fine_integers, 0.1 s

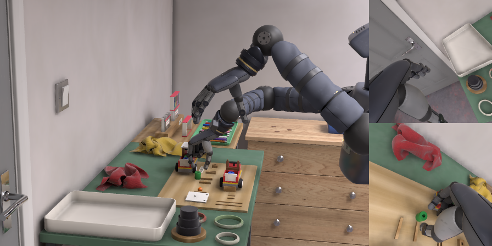R 585 -135 911, -1 0 -100, 93 -37 -1, 18, tips 15 24 125, 15 70 125, 6 44 74, -10 40 66, -22 39 60. L 521 390 1200, 0 0 -100, -100 0 0, 96, tips 15 12 123, 21 -106 124, 4 -106 125, -13 -107 122, -28 -104 102. Camera 533 1865 1550, 5 -97 -24, -100 -6 2
58498,-13543,91057,-25984,-17620,105,1781,1482,2406,12453,1495,7001,12547,587,4372,7401,-1025,4013,6563,-2169,3884,5976,52076,38993,120010,22209,-22214,-6,9600,1506,1199,12309,2108,-10566,12423,399,-10620,12530,-1252,-10689,12155,-2812,-10438,10221

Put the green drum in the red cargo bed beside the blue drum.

58924,-13885,90463,-26056,-17563,52,1736,1499,2370,12461,1464,6976,12539,573,4360,7389,-1044,4015,6561,-2141,3882,5944,52031,39035,120015,22203,-22219,-4,9600,1506,1199,12309,2108,-10566,12423,400,-10620,12530,-1252,-10689,12155,-2812,-10438,10221
